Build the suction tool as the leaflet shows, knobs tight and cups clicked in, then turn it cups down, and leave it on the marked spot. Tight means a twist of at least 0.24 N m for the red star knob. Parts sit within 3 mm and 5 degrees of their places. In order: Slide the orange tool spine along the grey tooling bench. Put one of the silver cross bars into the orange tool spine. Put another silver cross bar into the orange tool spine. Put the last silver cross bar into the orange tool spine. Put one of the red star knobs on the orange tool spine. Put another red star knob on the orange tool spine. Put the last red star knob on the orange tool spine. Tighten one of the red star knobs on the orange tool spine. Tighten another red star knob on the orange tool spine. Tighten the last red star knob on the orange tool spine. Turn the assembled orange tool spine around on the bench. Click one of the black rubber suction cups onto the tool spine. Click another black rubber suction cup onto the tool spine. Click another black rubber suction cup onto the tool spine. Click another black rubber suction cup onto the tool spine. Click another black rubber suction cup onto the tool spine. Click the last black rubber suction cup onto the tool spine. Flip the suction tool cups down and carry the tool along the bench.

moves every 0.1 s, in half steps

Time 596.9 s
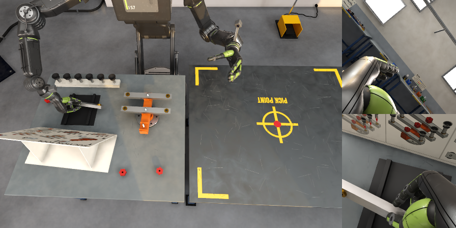C563 R373730378552569550497561420004t521532625i521558626m506545563r490543556l478541551e343646441 L544658379419488443442518579096t515512623i521394624m504394625r487393622l472396602e550710486

R499506524525498500500t500521492i499479490
R497508520520500500500t500521492i492477489
R499508513514500500500t505522492i493478489
R499504507507500499500t508521492i500480491
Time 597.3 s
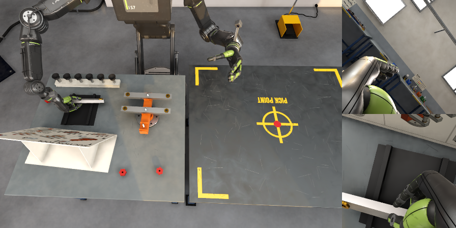C563 R373732383552560561497572431004t519532624i516557625m506545563r490543556l478541551e346648438 L544658379419488443442518579096t515512623i521394624m504394625r487393622l472396602e550710486

R500502503i503482493
Rt501521492
Rt498520493
Ri504480492
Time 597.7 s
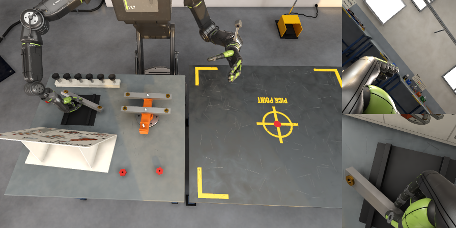C563 R373732383552559561497573432003t523534624i516558626m506545563r490543556l478541551e347648437 L544658379419488443442518579096t515512623i521394624m504394625r487393622l472396602e550710486

Rt497518494
hold
R501498501i501478490
R500502503500500497500
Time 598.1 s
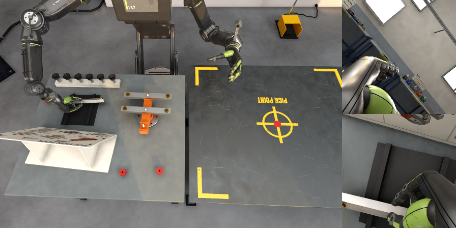C563 R373732383552559561497573431004t518533624i522558626m506545563r490543556l478541551e347649437 L544658379419488443442518579096t515512623i521394624m504394625r487393622l472396602e550710486

R500504503499500496500i498478490
R500504503499500496500t503519493i495479490
R500504503t501509498i495488496
R499502501500500497500t501500500i503500500
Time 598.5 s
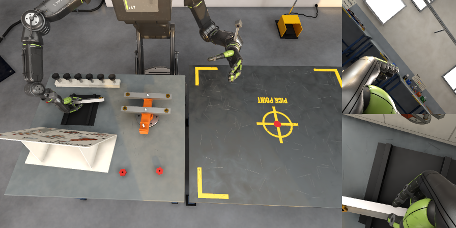C563 R373733383553559561499572431005t517532625i518557626m506545563r490543556l478541550e347650437 L544658379419488443442517579096t515512623i521394624m504394625r487393622l472396602e550710486

R499498496t501498500i507502500
R499496487t500502500i504501500
R494494480t500500499i502500500
R491494475t499498500i499503500m500499502r500499502l500499501
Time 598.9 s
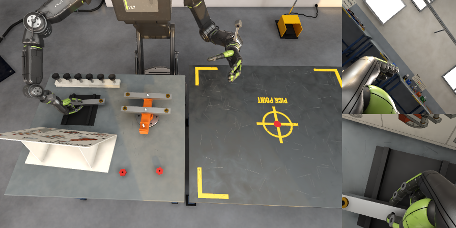C563 R372733381554558561500572431006t518531625i525559626m506545563r490543556l478541550e349651435 L544658379419488443442518579096t515512623i521394624m504394625r487393622l472396602e550710486

R491494477t498486500i497515500m500499506r500498503l500499503
R496492487t498488500i495515500m500498507r500497505l501498506
R499494496t498492500i494511500m500499507r500499506
R499496499i494504499m500500506
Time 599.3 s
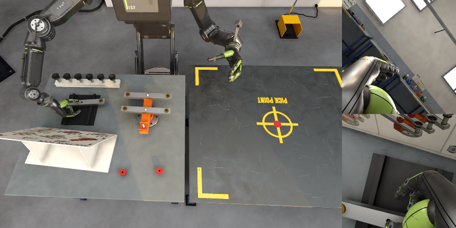C563 R370732377554558561500572431024t516520625i520573626m506543570r490540561l479539556e353653432 L544658379419488443442518579096t515512623i521394624m504394625r487393622l472396602e550710486

Rr500500504l500500502
Ri497500500r500500502l500500502
Rt500499500i499502500r500500502
R499482504489500500500t500498500i499502500l501500502
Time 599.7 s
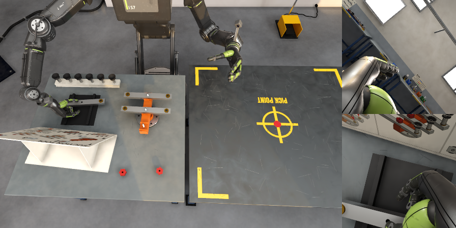C563 R370732376554558561500572431025t515519625i515575626m506544574r490540565l478539558e353653432 L544658379419488443442518579096t515512623i521394624m504394625r487393622l472396602e550710486

R499458507475500500500t500499500i500501500
R496450516466502503500t500498500i500502500e430448571
R494460523465504504500e437454581
R492474528465506504500e445470584
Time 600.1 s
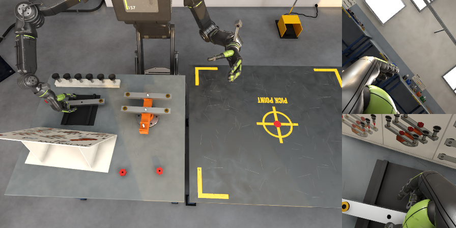C563 R369725378553572545497555417028t515517625i515577626m506544574r490541566l479539559e340644446 L544658379419488443442518579096t515512623i521394624m504394625r487393622l472396602e550710486

R490480533465506504500e452484585
R490484535466506503500e461488582
R490486535465508504500
R489488537465508504500
